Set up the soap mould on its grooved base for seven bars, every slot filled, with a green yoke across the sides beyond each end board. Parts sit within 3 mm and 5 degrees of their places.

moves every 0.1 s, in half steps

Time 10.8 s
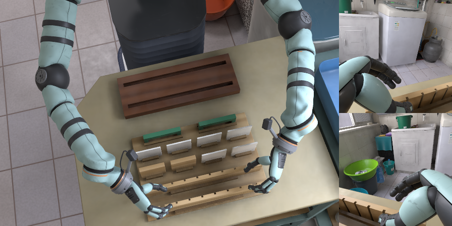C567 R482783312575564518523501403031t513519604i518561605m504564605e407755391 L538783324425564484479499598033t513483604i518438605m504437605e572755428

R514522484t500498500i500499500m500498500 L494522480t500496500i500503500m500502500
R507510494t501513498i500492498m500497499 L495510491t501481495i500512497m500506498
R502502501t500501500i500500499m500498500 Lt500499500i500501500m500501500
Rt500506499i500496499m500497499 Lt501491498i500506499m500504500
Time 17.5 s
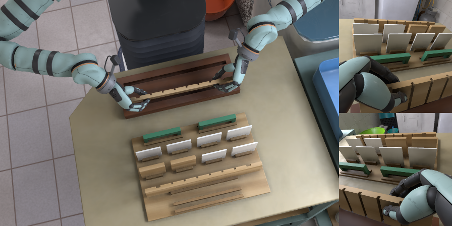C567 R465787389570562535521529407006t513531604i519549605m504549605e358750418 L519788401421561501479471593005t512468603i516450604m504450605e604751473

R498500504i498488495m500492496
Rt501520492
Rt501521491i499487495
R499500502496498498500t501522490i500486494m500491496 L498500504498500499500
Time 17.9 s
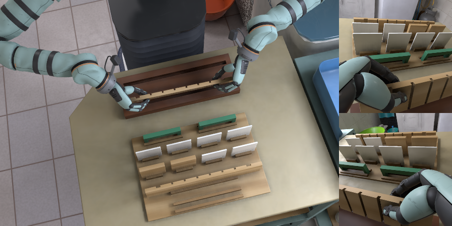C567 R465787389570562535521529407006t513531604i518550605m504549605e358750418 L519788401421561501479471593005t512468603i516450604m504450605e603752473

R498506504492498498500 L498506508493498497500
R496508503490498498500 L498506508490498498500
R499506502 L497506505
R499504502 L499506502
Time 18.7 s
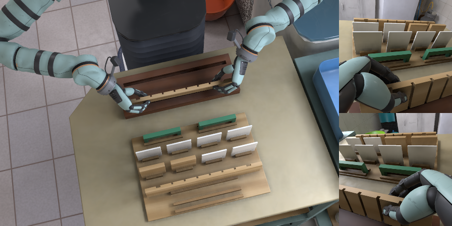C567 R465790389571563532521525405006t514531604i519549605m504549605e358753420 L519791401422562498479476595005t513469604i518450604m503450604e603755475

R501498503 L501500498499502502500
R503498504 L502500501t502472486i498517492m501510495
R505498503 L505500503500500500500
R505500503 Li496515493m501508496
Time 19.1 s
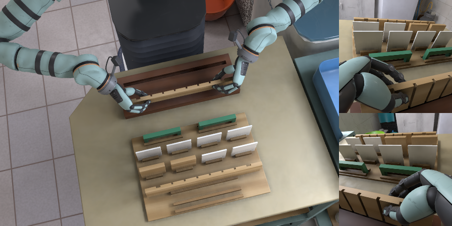C567 R466790389571563532521524405006t513530604i519549605m504550605e358754420 L519791401421561499479475595005t514471604i525453604m504452604e603754475

R504502502501500498500 L502498501499500497500t501471486i492511495
R502502501 L500498500499498497500t501472487m500507497
R502500496501496498500
R502498496495496497500 L501500503496498498500t502474488i498515494
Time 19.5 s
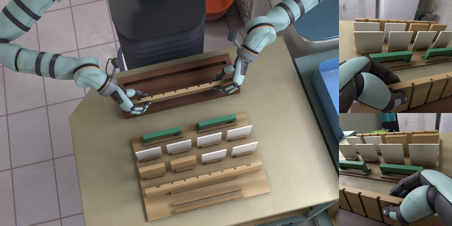C567 R466791389571562533523525406006t513530604i519549605m504549605e359755419 L519791401422562498478476595006t512469604i517450605m503451604e603755475

R500498500488498497500t503523490 L499500506489498495500
R498498508480500495500 L498500510481498493500t502476489i500516493
R496500514474500494500 L496500514474500494500t502477490
R496502518470500493500 L494500517472500494500t502478490m501508496
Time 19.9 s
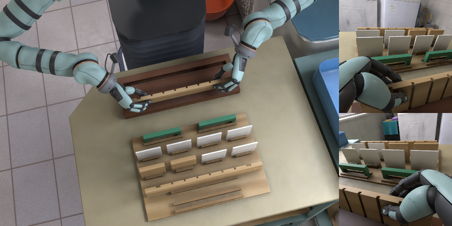C567 R465792390574564524524509403006t514530604i519549605m504548605e357759424 L519792403425565487477492597006t513469604i521450605m503450605e602760480

R496504518470502493500 L494502517472500494500t501479490i497515493
R498504514478502494500t501522490 L496504514478500496500i496514494
R498506508488500497500 L496506509487500499500
R500504504496500498500 L497504505t502476489i497515493
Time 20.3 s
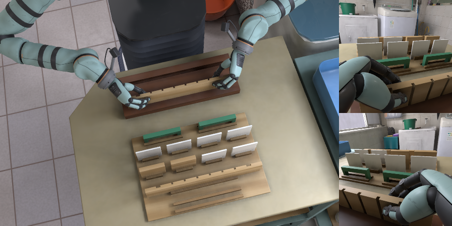C567 R465793392576564515523495403006t514530604i519549605m504549605e356766432 L518793405427565479476505597006t512469604i518450605m503450605e599767487

L499502502t503474487i499517492m501510495
R499498502 Lt504474487i500518491
Lt504473486
Rt502523490
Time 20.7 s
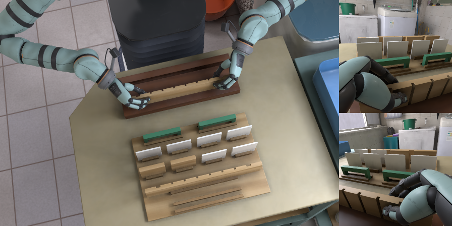C567 R465794392576564515523495403006t513530604i519549605m504549605e356767433 L518794404427564479477505597006t512469604i514451604m504450604e599767487

hold
Lt504472486i503519491
R500498500
R500500500 Lm500511495
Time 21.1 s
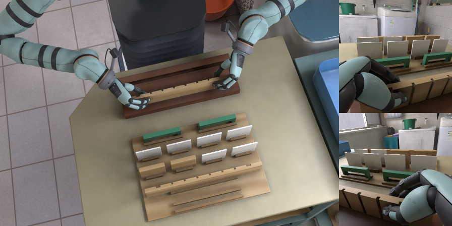C567 R465794392576563515523495403006t514530604i519549604m504549605e356767432 L519794404427565479477505597006t513469604i518451604m505450604e599767487

hold
L498496504i498518492
hold
R499498502
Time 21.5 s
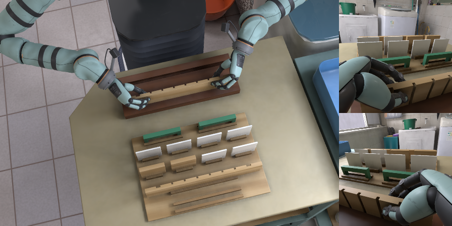C567 R465794392576563515523495403006t514529604i519548604m504549605e356767433 L519794405427565479476505597005t513470604i525452604m504450604e599767488

Li492516493m500510495
hold
hold
Lt505473486i496518491
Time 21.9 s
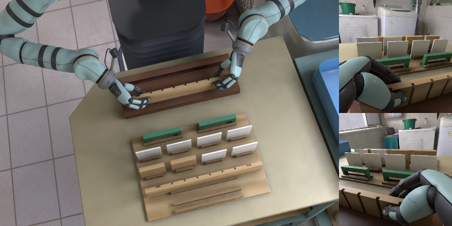C567 R465794392576563515523495403006t514530604i519548604m504549605e356767433 L518794405427564479476505597006t512469604i518450605m505450604e599767488

hold
R499496502
hold
R500498500
hold
Rt502514495i498494498m500495498 Lt502483494i493510496m499505498
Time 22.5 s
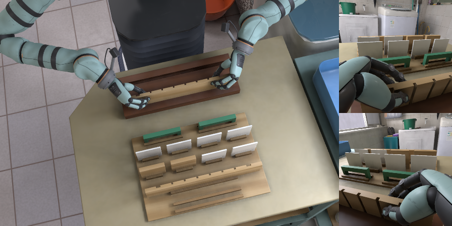C567 R465794392576564515523495403006t513529604i519548604m504549605e356766433 L519794405427565479476505597005t514470604i525452604m505451604e599767488

Rt500501500i500499500m500499500 Lt500498500i499501500m500501500
Rt500499500i500501500m500501500 Lt500501500i501500500m500499500
Rt500499500i501501500m500502500 Lt500502500i502499500m501499500
Rt500499500i501502500m500503500 Lt501502499i502499499m500498499
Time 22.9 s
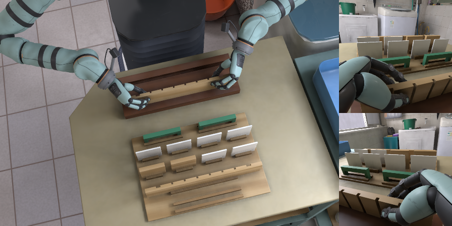C567 R465794392576564515523495403010t513527605i519549605m504550605e356766433 L519794405427565479476505597010t514472605i526450605m505449605e599767488

Rt500498500i501503500m500503500 Lt501502499i502498499m500497499
Rt500492499i500509500m500508500 Lt500508500i498492500m499491500
Ri499507500 Lt499507500i494490501m499492501
Rt500495500i498506501m499505500 Li492493501m499496501
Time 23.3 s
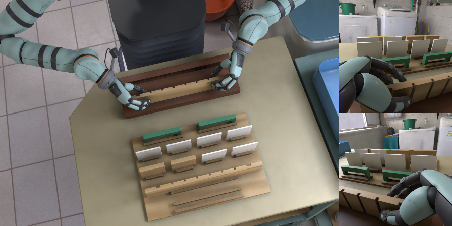C567 R465794392576564515523495403022t513521604i520556605m504556605e356767433 L518794405427564479477505597022t514478604i525444605m504442604e599767488

Rm499502500 Li495498501
R500488500502500501500 L504490502501500498500t499501500i497500500
R496470498503500504500t500501500 L513472501504502495500i498501500
R499454488502502510500 L527458499509502491500
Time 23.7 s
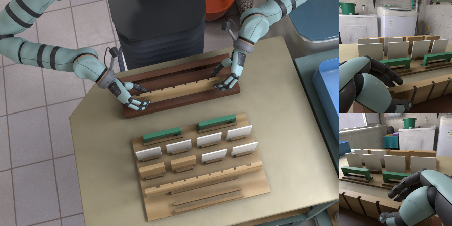C567 R465791392575564515523496403026t513519605i518558606m504558605e356764431 L520791405427566480477504597026t513480604i519441605m504442605e601763486

R510440474503502517500 L547450498512502484500
R527440457502502525500 L565456493512502479500
R546458440496500531500 L578474490509500476500
R560472429492500536500 L579488491507500477500
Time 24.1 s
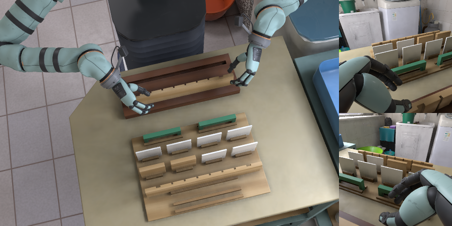C567 R470781382563576515522501402026t513520605i518558606m503558605e364756413 L533784403438577486478500598026t513480604i518442605m504442605e607741485

R565474422491500538500 L570492491504500478500
R565474422489500537500 L556494493504500482500
R564474424489500537500 L541494497502500486500
R563478426489500537500 L527496499502500490500
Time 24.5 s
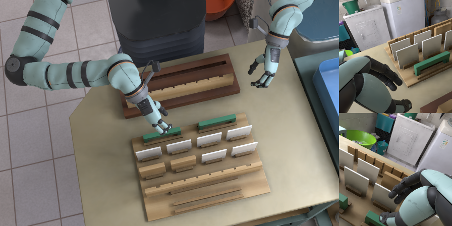C567 R484777364539592510522501403026t513520605i518558606m503558605e388749394 L547783401449586489478500598026t513480604i518442605m504442605e608729487

R562486425489500537500 L511496501
R559496426490502535500
R554506428490502535500
R548516430489500537500
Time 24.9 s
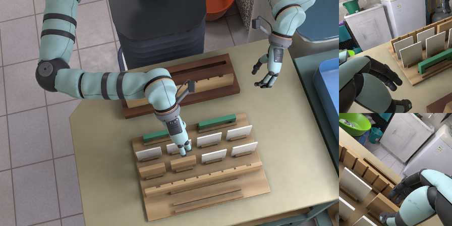C567 R496776348512599504522501402026t513520605i518558606m503558605e413742387 L549783401451587490478499598026t513480604i518442605m504442605e608728487

R544526434487500536500
R541530440489500532500
R534530447491500529500
R527528457492500523500
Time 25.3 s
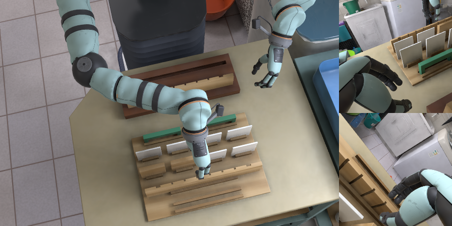C567 R505782334486599499522502402026t513520605i518558606m503558605e437739389 L549783401451587490478499598026t513480604i518442605m504442605e608728487

R520522467492500516500
R509514480492500512500
R502506492
hold
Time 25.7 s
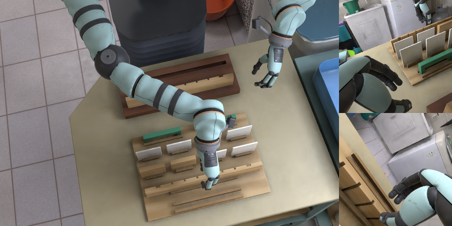C567 R508786328476597495522500402026t513520605i518558606m503558605e449738393 L549783401451586490478499598026t513480604i518442605m504442605e608728487

hold
R496500503500500500500
R496498503
hold
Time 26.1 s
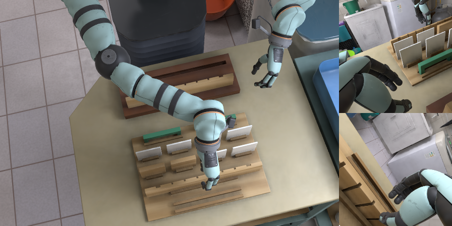C567 R508786328476597495522500402026t513520605i518558606m503558605e449738393 L548783401451586490478499598026t513480604i518442605m504442605e608728487

hold
L497498501
R494496504 L496500500
R493496506
hold
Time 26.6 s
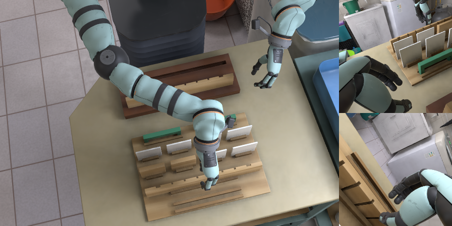C567 R507786329476597495522500402026t513520605i518558606m503558605e448739393 L548784401451586490478499598026t513480604i518442605m504442605e608729487

R496498503 L497496501
hold
Rt500502500i500498500m500498500
R496506503t500504499i499497499
R496516505t500501500i500498500m500499500
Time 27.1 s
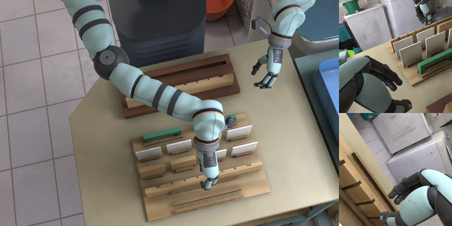C567 R507787328476597495522500402023t513521604i518557605m504557605e448739393 L548783401451586490478499598026t513480604i518442605m504442605e608729487

R496524505t500501500
R496528503
R496526503
R496520503
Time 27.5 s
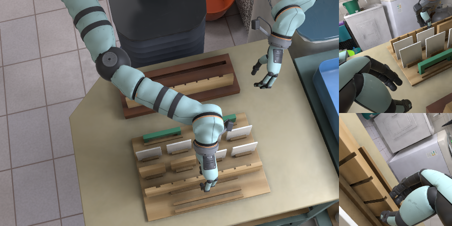C567 R507793329476597495522500402022t513522604i518556606m504557605e449742394 L548784401451586490478499598026t513480604i518442605m504442605e608729487

R496510503
hold
hold
hold
Rt500509500i500492500m500491500
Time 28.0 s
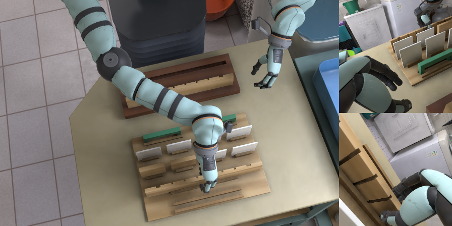C567 R507795329476597495522500402021t513522604i518556606m504557605e449743394 L548783401451586490478499598026t513480604i518442605m504442605e608729487

hold
Ri500492500m500491500
Rt500505500
Rt500508499i499494499m500493499
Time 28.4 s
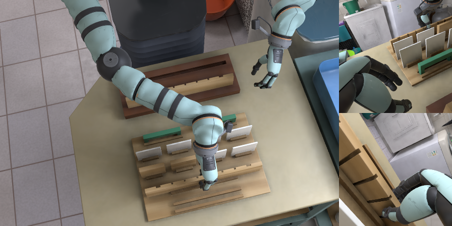C567 R507795329476597495522500402009t513528605i518549606m503549606e449743394 L548783401451586490478499598026t513480604i518442605m504442605e608729487

Rt501512498i499492498m500491498
Rt501515496m500490496
Rt501519494m501489495
Rm501490494
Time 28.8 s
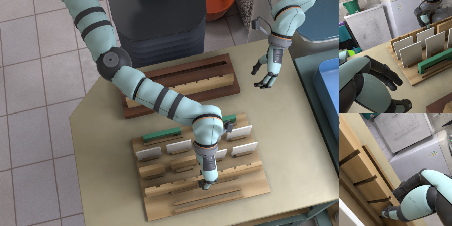C567 R507795329476597495522500402007t513528606i518548606m503547606e449743394 L548784401451586490478499598026t513480604i518442605m504442605e608729487

R496498503t500519494m501491494
hold
hold
R496478503
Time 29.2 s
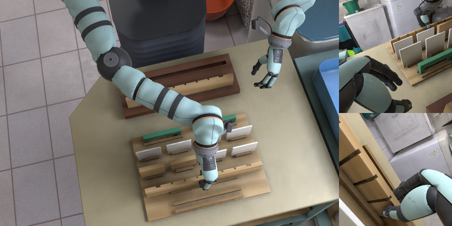C567 R507794329476597495522500402007t512529606i518548606m503548606e449743394 L548784401451586490478499598026t513480604i518442605m504442605e608729487

R496456503
R496432503
R496416505e493458490
R496418514500496500500e485458489
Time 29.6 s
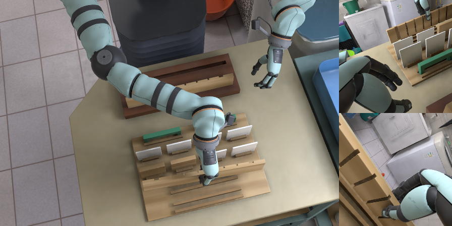C567 R507780329476597494522500403007t513529606i518549606m503548605e447737392 L548784401451586490478499598026t513480604i518442605m504442605e608729487

R492428521500490500500
R490452531501482498500
R487476542500476500500
R483490554502472501500
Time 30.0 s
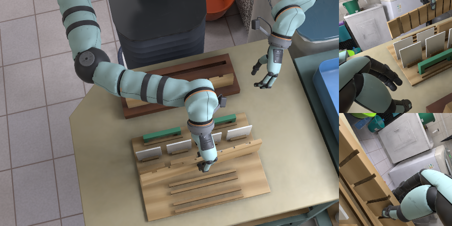C567 R505772336478597490537499407007t513529606i518549606m503548605e437733388 L548784401451586490478499598026t513480604i518442605m504442605e608729487

R484494563502468501500
R484496568502464501500
R481496568502462501500
R483496565503464499500
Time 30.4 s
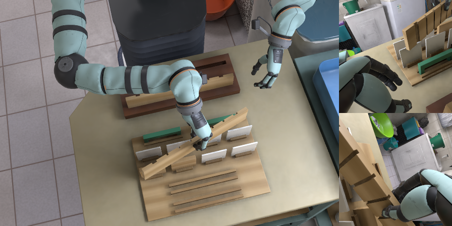C567 R502771350481597485560499420007t513529606i518549606m503548605e424736386 L548783401451586490478499598026t513480604i518442605m504442605e608729487

R485498561503464499500
R485498559502462501500
R486498558502462501500
R485498555502462501500
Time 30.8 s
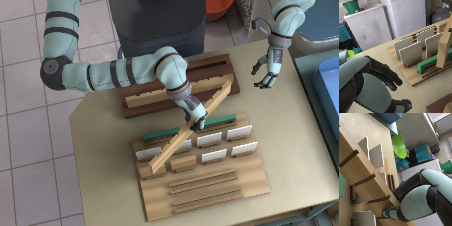C567 R500771363485597480580500440007t513529606i518549606m503548605e414738386 L548783401451586490478499598026t513480604i518442605m504442605e608729487

R484498552502462501500
R485498550503462499500
R488498550503464499500
R488498550500464500500
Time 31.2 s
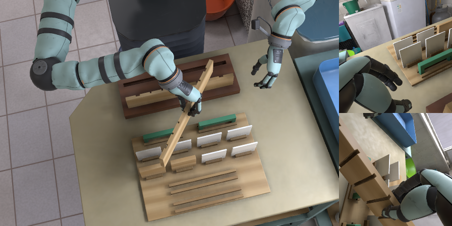C567 R497771373491597477594500465007t513529606i518549606m503548605e407740387 L548783401451586490478499598026t513480604i518442605m504442605e608729487

R487498547500462500500
R487498547503462499500
R487498547503462499500
R486498544500462500500
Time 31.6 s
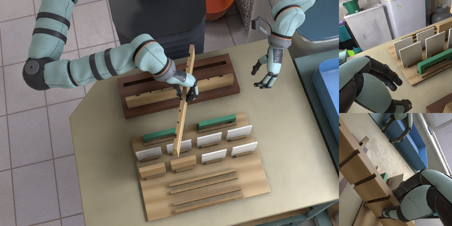C567 R495772383498597476600500493007t513529606i518549606m503548605e401742388 L548783401451586490478499598026t513480604i518442605m504442605e608729487

R486498544500462500500
R488498545502462501500
R488498545502462501500
R488498545500462500500
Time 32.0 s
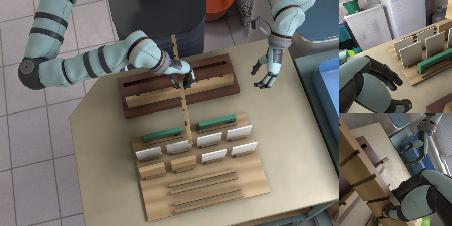C567 R492772393505597476598500521007t513529606i518549606m503548605e397743390 L548783401451586490478499598026t513480604i518442605m504442605e608729487

R488498545501462498500
R489498543503464499500
R488498539502464501500
R490498535500462500500
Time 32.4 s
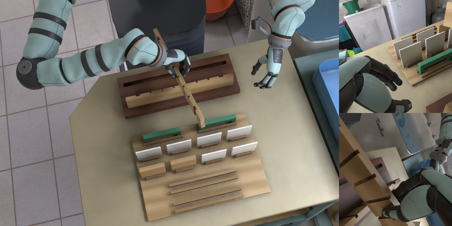C567 R490772401512597478588500548007t513529606i518549606m503548605e396745390 L548783401451586490478499598026t513480604i518442605m504442605e608729487

R490500531500462500500
R492500527502462501500
R493498525502464501500
R492498523500464500500
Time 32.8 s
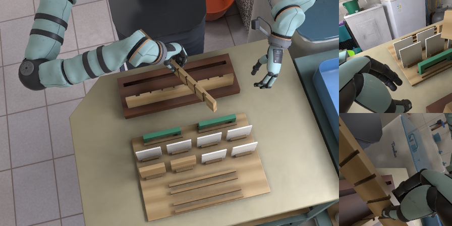C567 R489772407517597483571500570007t513529606i518549606m503548605e397746390 L548783401451586490478499598026t513480604i518442605m504442605e608729487

R492500523500462500500
R492500521500462500500
R493500519500464500500
R492500518500464500500
